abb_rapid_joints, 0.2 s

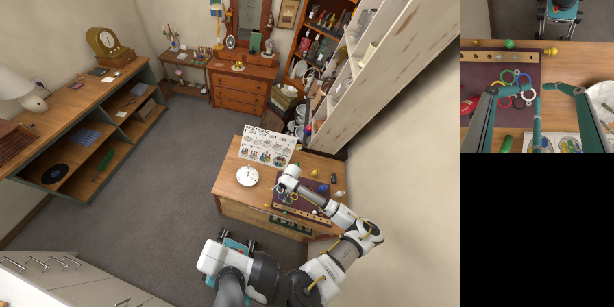R joints 75 45 -93 115 74 -82 7, 517 -157 919, 1 0 -100, 43 90 1, 27, tips 0 -20 199, 17 10 199, -17 10 199. Torso joints 459. Base. Camera 45 18 1971, 51 20 -84, 37 -93 0
MoveAbsJ [75.3,45.4,-93.5,114.9,73.6,-81.6,6.7], vmax, fine, tool0;
g_MoveTo 27.1;
Set_thumb [0.0,-20.2,199.4];
Set_index [17.0,10.1,199.3];
Set_middle [-17.3,10.0,199.3];
Set_torso [458.6];
Set_base [0.0,0.0,0.0];

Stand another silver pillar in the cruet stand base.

MoveAbsJ [73.8,56.6,-94.6,122.0,71.9,-79.7,3.1], vmax, fine, tool0;
Set_thumb [0.0,-20.2,199.6];
Set_index [17.1,10.1,199.0];
Set_middle [-16.6,10.0,199.0];
Set_base [0.0,-0.2,0.0];
